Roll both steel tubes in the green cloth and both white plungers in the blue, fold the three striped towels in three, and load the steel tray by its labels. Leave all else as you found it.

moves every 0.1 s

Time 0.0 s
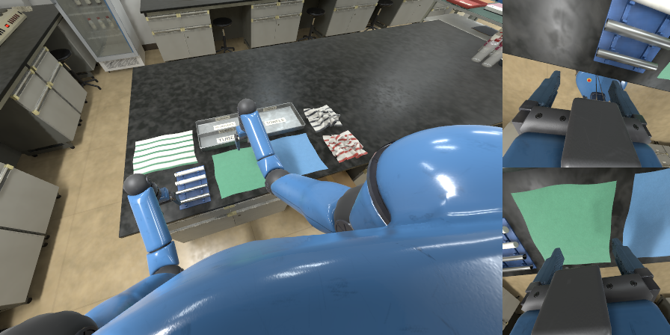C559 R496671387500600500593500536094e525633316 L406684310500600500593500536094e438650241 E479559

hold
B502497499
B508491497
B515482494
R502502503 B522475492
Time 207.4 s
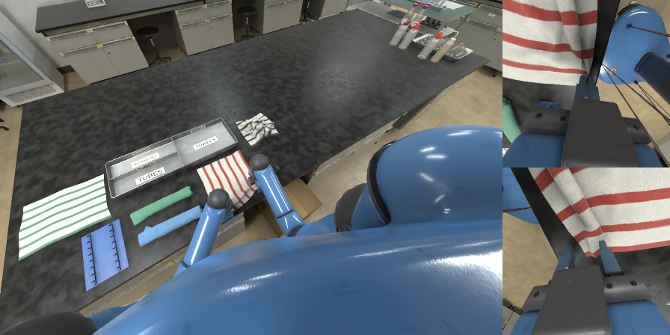C559 R508699342499600502449498586049e543651270 L470698305497600504551505414003e446651228 E479559

R504498495498500499511
R504498495
R503497495499500499500
R503495496
R503494496500500500504
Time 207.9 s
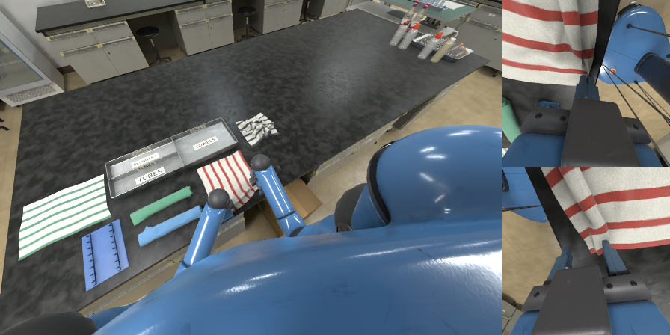C559 R510697339501600500449500586063e544651268 L470698305497600504551505414003e446651228 E479559

R504491497
R504488497
R503486498
R502486498
R502487499
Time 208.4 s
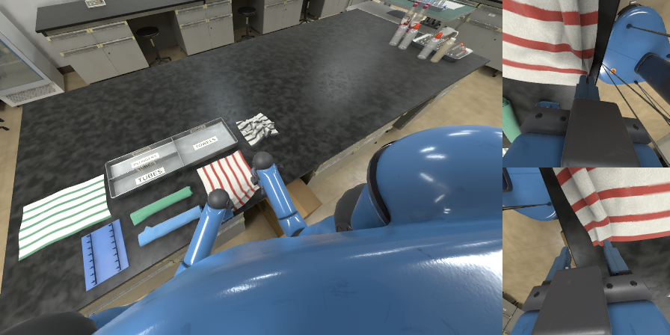C559 R511690338500600500449500586063e544651268 L470698305497600504551505414003e446651228 E479559

R502490499
R501494500
hold
hold
hold
R497502497500500500487
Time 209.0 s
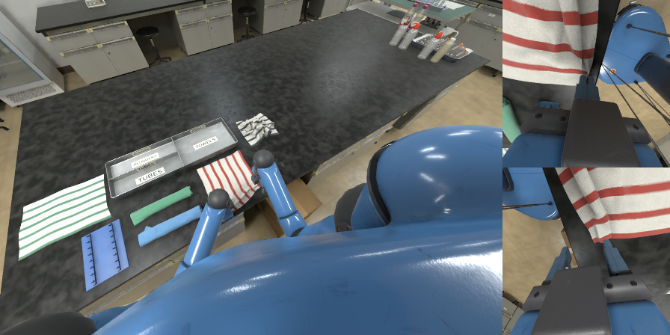C559 R512688338500600500449500586063e544651268 L470698305497600504551505414003e446651228 E479559

R493504495500500500468
R490505495
R489506495500500500460
R489507494500500500473
R490508494500500500481
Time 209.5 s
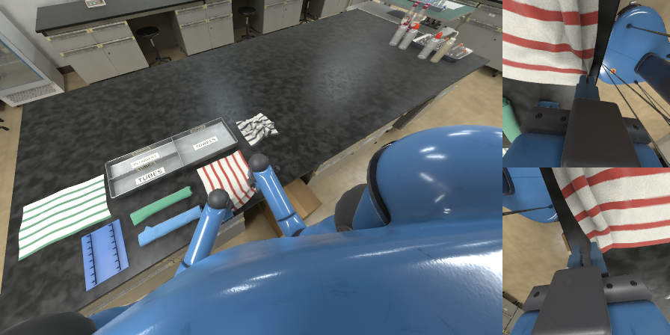C559 R507691335501600500449500586014e545651267 L470698305497600504551505414003e446651228 E479559

R491508495
R492508495
R493509496
R494510497500500500495
R495511497
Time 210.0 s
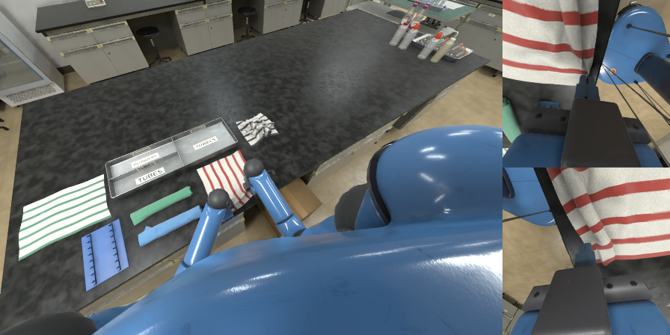C559 R503696332501600500449500586000e545651266 L470698305497600504551505414003e446651228 E479559

R496511497
R497510498
R498507499
R499504499
hold
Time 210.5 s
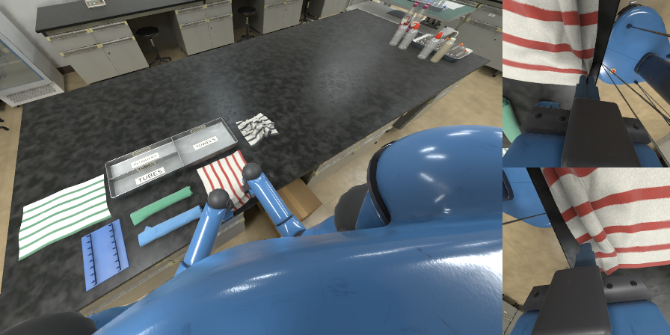C559 R501701331501600500449500586000e545651266 L470698305497600504551505414003e446651228 E479559

hold
R500500500
hold
R500501500
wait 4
R502501498
R504501495
R505501494
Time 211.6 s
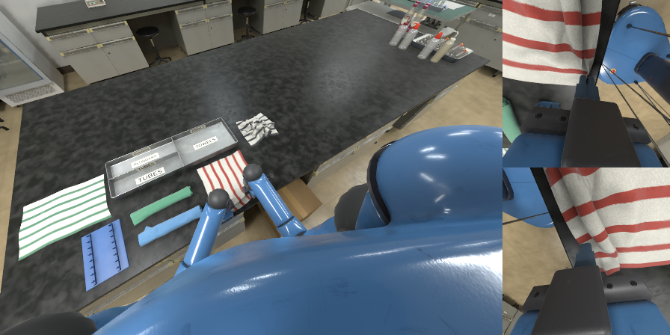C559 R502701330501600500449500586000e546651265 L470698305497600504551505414003e446651228 E479559

R505501494
R505501495
R506501495
R506501495
R505501494
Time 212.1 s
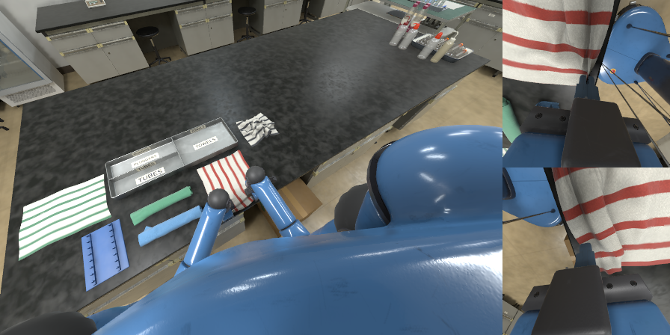C559 R505701328501600500449500586000e548651261 L470698305497600504551505414003e446651228 E479559

R505501494
R505501494
R505501495
R505501495
hold
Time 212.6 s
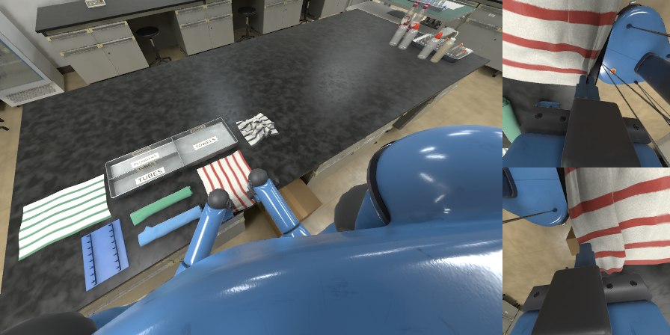C559 R507701325501600500449500586000e550651258 L470698306497600504551505414003e446651228 E479559

hold
hold
R501498500
R501494500499500500510
R501492501500500500507
R501492503500499500513
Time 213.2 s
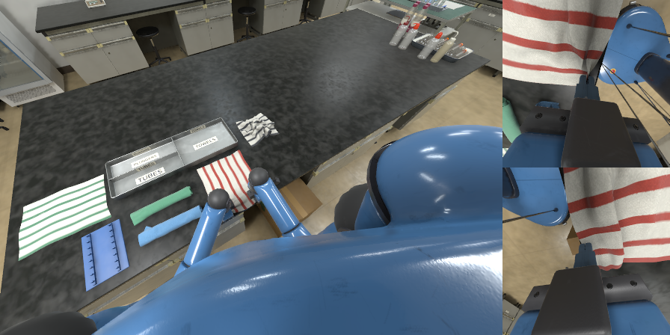C559 R507699325501600500449500586007e550651258 L470698305497600504551505414003e446651228 E479559

R502494505500497500500
R503495508500495501518
R505496511501492501500
R506497513501489501517
R507498513501489501500
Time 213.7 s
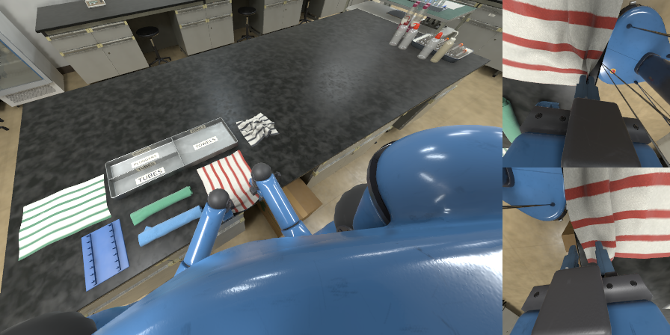C559 R510696330499600501439499579038e548651260 L470698305497600504551505414003e446651228 E479559

R508499511500491500500
R507500508500495500500
R506502506
R505505504
R505507503
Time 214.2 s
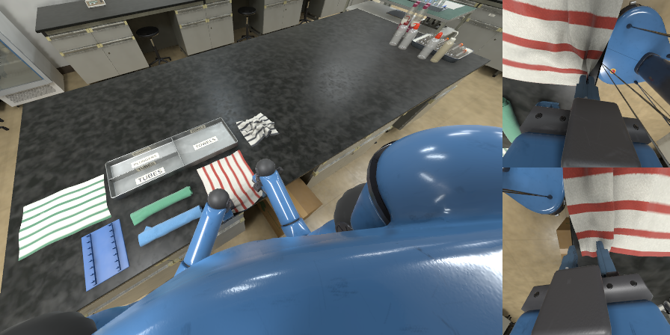C559 R513697334498600501432498574038e547651262 L470698305497600504551505414003e446651228 E479559

R504507502
R502507502
R501504501
hold
hold
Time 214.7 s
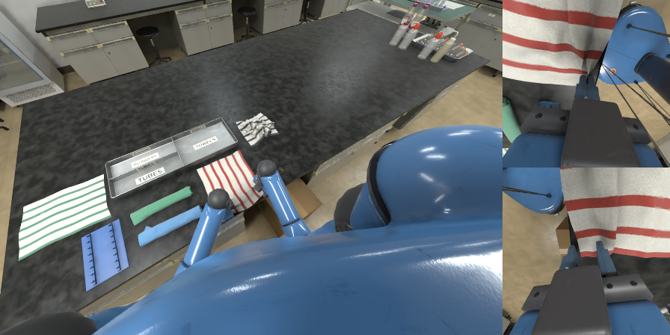C559 R514700335499600501432499574038e547651262 L470698305497600504551505414003e446651228 E479559

hold
R500500500
R500501500
hold
R500501500
R500501500
R500501500
